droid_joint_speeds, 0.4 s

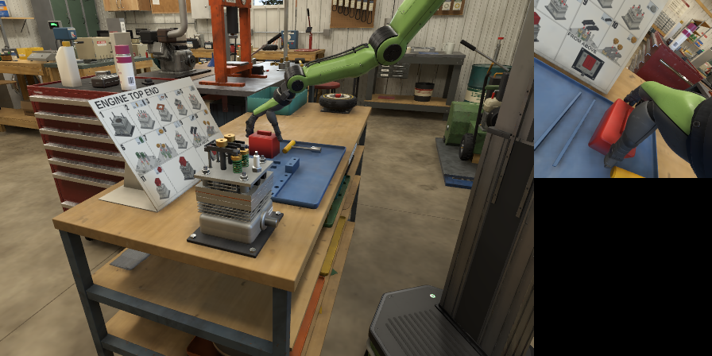R joints 20 23 53 -43 37, 553 -431 891, 0 0 -100, 77 -63 0, 96, tips 15 -14 122, 21 108 123, 4 108 124, -13 109 121. Torso joints 923. Base. Camera 805 651 1240, -21 -88 -42, -97 24 -1

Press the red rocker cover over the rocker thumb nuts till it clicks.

[0.03, -0.01, -0.07, 0.04, -0.01, 0.00, 0.000, 0.006, 0.002, 0.000, -0.007, 0.002, 0.000, -0.005, 0.001, 0.000, -0.005, 0.001, 0.000, 0.000, 0.000, 0.000]
